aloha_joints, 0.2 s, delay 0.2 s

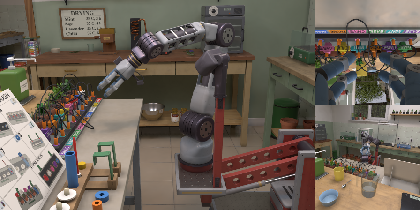R joints -38 -23 121 -36 44 -38, 683 167 981, 75 6 -66, -6 100 1, 39, tips 18 -28 147, 18 28 146, -18 28 147, -18 -28 147. Torso joints 77. Base. Camera 437 1382 1295, 3 -95 -30, -100 -2 -2
[-0.662, -0.403, 2.118, -0.631, 0.777, -0.658, 0.31, 0.018, -0.028, 0.147, 0.018, 0.028, 0.146, -0.018, 0.028, 0.147, -0.018, -0.028, 0.147, 0.077, 0.000, 0.000, 0.000]

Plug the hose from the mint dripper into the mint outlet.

[-0.465, -0.620, 2.195, -0.518, 0.770, -0.899, 0.31, 0.018, -0.028, 0.147, 0.018, 0.028, 0.146, -0.018, 0.028, 0.147, -0.018, -0.028, 0.147, 0.077, 0.000, 0.000, 0.000]
